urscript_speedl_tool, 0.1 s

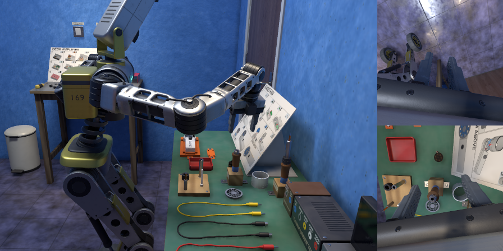R 197 383 1061, -6 98 20, 96 1 27, 72. L -485 457 1702, 0 100 0, 58 0 82, 27. Base. Camera 570, 1 33 94, 100 -2 0

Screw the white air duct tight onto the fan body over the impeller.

speedl(in_tool([-0.168, 0.091, 0.016, 0.04, -0.48, 0.00]), a=5) # right
rq_move(87) # right
speedl(in_tool([0.000, 0.000, 0.000, 0.00, 0.00, 0.00]), a=5) # left
rq_move(193) # left
set_base([0.000, 0.000, 0.00])
